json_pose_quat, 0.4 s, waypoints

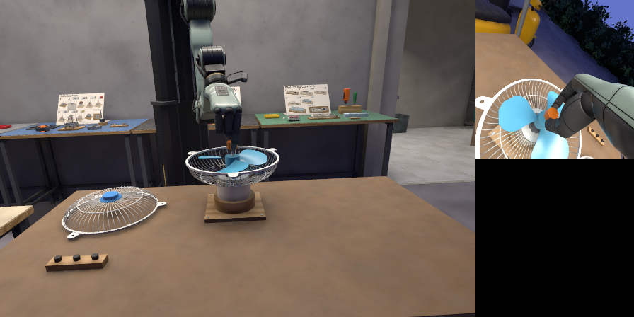R 487 -218 207, 0 0 -100, 88 -47 0, 12, tips 20 34 149, 21 75 151, 8 54 76, -14 52 68. Base. Camera 1068 -725 390, -71 64 -29, 68 73 -4
{"arm": {"position": [0.487, -0.218, 0.207], "rotation": [0.001, -0.857, -0.516, -0.001], "gripper": 0.012, "thumb": [0.020, 0.034, 0.149], "index": [0.021, 0.075, 0.151], "middle": [0.008, 0.054, 0.076], "ring": [-0.014, 0.052, 0.068]}, "base": [0.000, 0.000, 0.000]}

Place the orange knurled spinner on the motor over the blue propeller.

{"arm": {"position": [0.487, -0.219, 0.205], "gripper": 0.000, "thumb": [0.023, 0.050, 0.145], "index": [0.023, 0.060, 0.146], "ring": [-0.014, 0.051, 0.068]}}
